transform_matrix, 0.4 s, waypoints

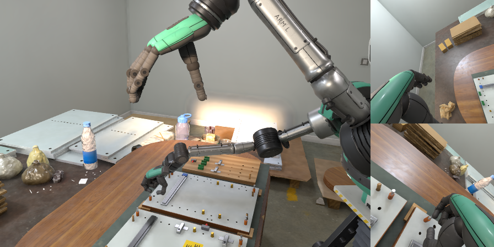R 661 -338 242, 1 0 -100, 92 -39 1, 10, tips 17 29 106, 18 64 108, 7 43 74, -10 40 66, -21 40 59. L 597 142 768, 0 0 -100, -100 0 0, 96, tips 15 12 123, 21 -106 124, 4 -106 125, -13 -107 122, -28 -104 102. Base. Camera 591 630 884, -5 -94 -33, -100 4 2
right matrix: 0.390 0.921 0.009 0.661 0.921 -0.390 0.001 -0.338 0.004 0.008 -1.000 0.242; gripper: 0.010; thumb: 0.017 0.029 0.106; index: 0.018 0.064 0.108; middle: 0.007 0.043 0.074; ring: -0.010 0.040 0.066; little: -0.021 0.040 0.059
left matrix: 0.001 -1.000 -0.004 0.597 -1.000 -0.001 0.000 0.142 0.000 0.004 -1.000 0.768; gripper: 0.096; thumb: 0.015 0.012 0.123; index: 0.021 -0.106 0.124; middle: 0.004 -0.106 0.125; ring: -0.013 -0.107 0.122; little: -0.028 -0.104 0.102
base: 0.000 0.000 0.000

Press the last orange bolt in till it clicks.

right matrix: 0.389 0.921 0.008 0.659 0.921 -0.389 0.000 -0.339 0.004 0.007 -1.000 0.225; index: 0.017 0.064 0.108; ring: -0.010 0.040 0.065; little: -0.022 0.040 0.059
left matrix: 0.002 -1.000 -0.004 0.598 -1.000 -0.002 0.000 0.142 0.000 0.004 -1.000 0.768
